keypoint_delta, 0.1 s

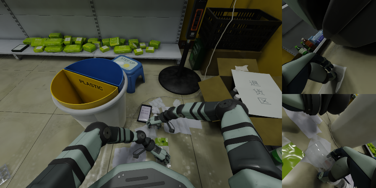R 86 756 379, 0 100 0, -99 0 15, 49, tips 13 9 105, 18 70 106, 3 71 105, -11 69 102. L 125 766 176, 36 91 -21, -79 41 45, 12, tips 13 -27 104, 17 -52 105, 4 -53 106, -11 -53 102. Base. Head -6 48. Camera 784, 0 74 67, 100 0 0

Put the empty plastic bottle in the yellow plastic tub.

R500501500483500503517500498t501520497i500491499m500496499r500497500 L500503499496502502504498498t499505501i500500500m500500500r500500500 B500500500 E499500
